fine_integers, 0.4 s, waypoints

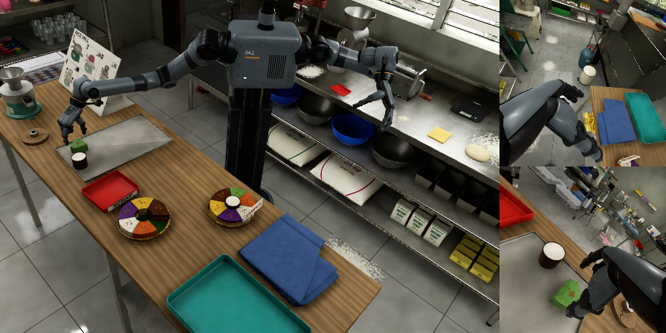R 167 -794 85, 1 0 -100, 73 -68 1, 52, tips 17 0 124, 28 92 125, 6 44 75, -13 40 66. L 513 305 431, 32 -70 -64, -62 -67 42, 96, tips 17 13 122, 29 -106 123, 6 -107 125, -18 -107 121. Base. Camera 1587 -309 1188, -73 15 -67, 12 99 9
16702,-79447,8504,28795,12492,130,5178,1706,-10,12374,2773,9243,12525,560,4393,7473,-1307,3981,6623,51253,30532,43076,22805,-6570,7293,9600,1685,1262,12196,2906,-10595,12350,560,-10687,12460,-1799,-10704,12098,0,0,0

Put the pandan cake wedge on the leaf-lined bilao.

15807,-79676,8076,28617,12908,113,5201,1713,-35,12371,2817,9257,12524,560,4422,7436,-1330,3996,6555,51316,30550,43044,22814,-6567,7288,9600,1683,1261,12197,2905,-10594,12350,560,-10686,12460,-1800,-10704,12098,0,-3,0
